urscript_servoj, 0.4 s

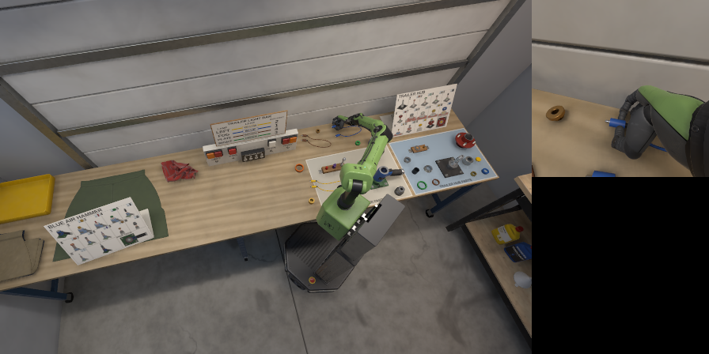R joints -48 101 64 25 148, 459 -620 4, 24 43 -87, 80 -59 -7, 2, tips 18 33 106, 21 57 108, 7 44 66, -10 42 58. Torso joints 551. Base. Camera -13 606 1600, 31 -34 -89, -74 -68 0
servoj([-0.8357, 1.7613, 1.1168, 0.4397, 2.5779])
rq_move(249)
set_thumb([0.018, 0.033, 0.106])
set_index([0.021, 0.057, 0.108])
set_middle([0.007, 0.044, 0.066])
set_ring([-0.010, 0.042, 0.058])
set_torso([0.551])
set_base([0.000, 0.000, 0.0000])

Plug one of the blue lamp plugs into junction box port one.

servoj([-0.8999, 1.8771, 0.8979, 0.8400, 2.7815])
rq_move(255)
set_thumb([0.018, 0.041, 0.102])
set_index([0.020, 0.048, 0.103])
set_middle([0.007, 0.045, 0.063])
set_ring([-0.010, 0.043, 0.056])
set_torso([0.553])
set_base([0.000, 0.000, 0.0001])
